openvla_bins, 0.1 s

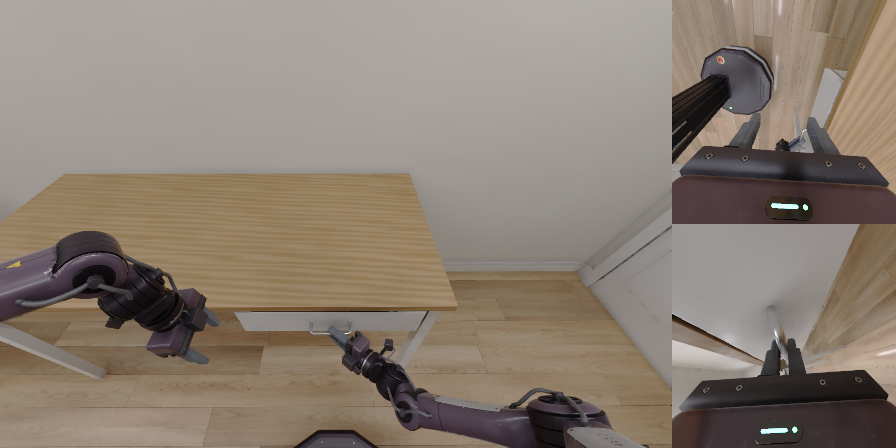R -11 325 754, -73 -34 59, 0 86 50, 10. L -273 248 538, 21 69 70, -2 -71 71, 66. Base. Head 0 45. Camera 1483, 0 -71 -71

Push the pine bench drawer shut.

128 127 129 128 128 128 1 128 128 128 128 128 128 154 128 128 128 128 128
